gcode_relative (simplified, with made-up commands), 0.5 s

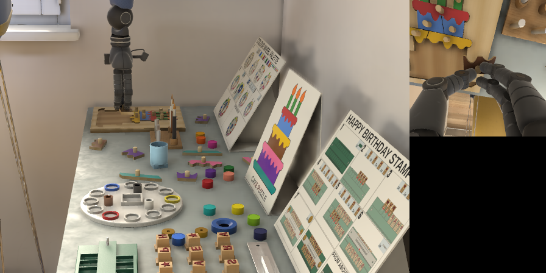R 479 177 90, 0 -1 -100, 4 -100 1, 1, tips 0 -13 176, 15 13 178, -15 7 177. Camera 292 -1867 648, 21 93 -31, 98 -21 2

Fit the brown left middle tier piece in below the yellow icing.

G91 G1 X17.4 Y112.0 Z-13.2 A0.1 B0.1 C-5.7 S0.0
